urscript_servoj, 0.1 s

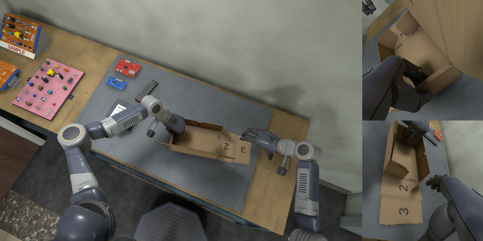R joints 46 64 -67 66 94 -78 -63, 565 -205 982, 2 9 -100, 28 95 9, 96, tips 15 -25 116, 22 118 117, 4 119 117, -12 120 114, -28 115 94. L joints 43 75 -97 72 106 -61 -62, 521 158 915, -1 10 -99, -11 99 10, 3, tips 18 -36 124, 27 -54 125, 8 -53 124, -10 -43 56, -22 -41 52. Torso joints 642. Base. Camera 196 -1 1949, 35 14 -93, 37 -93 0
servoj([0.7960, 1.1228, -1.1632, 1.1448, 1.6387, -1.3598, -1.0923]) # right
rq_move(0) # right
set_thumb([0.015, -0.025, 0.116]) # right
set_index([0.022, 0.118, 0.117]) # right
set_middle([0.004, 0.119, 0.117]) # right
set_ring([-0.012, 0.120, 0.114]) # right
set_little([-0.028, 0.115, 0.094]) # right
servoj([0.7444, 1.3177, -1.7006, 1.2584, 1.8446, -1.0682, -1.0805]) # left
rq_move(246) # left
set_thumb([0.018, -0.036, 0.124]) # left
set_index([0.027, -0.054, 0.125]) # left
set_middle([0.008, -0.053, 0.124]) # left
set_ring([-0.010, -0.043, 0.056]) # left
set_little([-0.022, -0.041, 0.052]) # left
set_torso([0.642])
set_base([0.000, 0.000, 0.0000])

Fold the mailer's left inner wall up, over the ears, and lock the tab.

servoj([0.7946, 1.1233, -1.1627, 1.1412, 1.6395, -1.3601, -1.0944]) # right
set_thumb([0.014, -0.025, 0.115]) # right
set_index([0.021, 0.118, 0.117]) # right
set_ring([-0.012, 0.119, 0.114]) # right
set_little([-0.028, 0.116, 0.093]) # right
servoj([0.7127, 1.3066, -1.6847, 1.2179, 1.8608, -1.1171, -1.1726]) # left
rq_move(255) # left
set_thumb([0.020, -0.069, 0.107]) # left
set_index([0.020, -0.038, 0.117]) # left
set_middle([0.005, -0.041, 0.117]) # left
set_little([-0.022, -0.042, 0.051]) # left
